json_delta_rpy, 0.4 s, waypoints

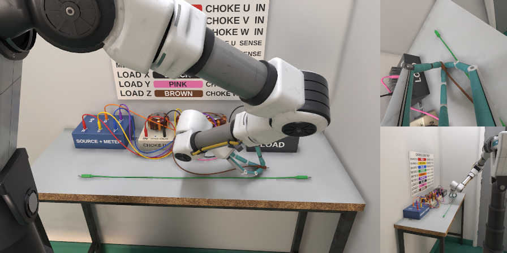R 345 -603 19, 5 -76 -64, -4 64 -77, 8, tips 0 -13 198, 8 5 200, -8 5 199. Base. Camera -383 -293 616, 86 -10 -50, -14 -99 -3

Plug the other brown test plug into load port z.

{"arm": {"position": {"x": 0.6, "y": 0.1, "z": 4.3}, "grip": 0.00, "thumb": {"thumb_x": 0.0, "thumb_y": 11.3, "thumb_z": -3.5}, "index": {"index_x": -16.1, "index_y": -9.0, "index_z": -7.0}, "middle": {"middle_x": 16.0, "middle_y": -8.3, "middle_z": -7.0}}, "base": {"forward": 0.1, "left": 0.0, "turn_left": 0.0}}
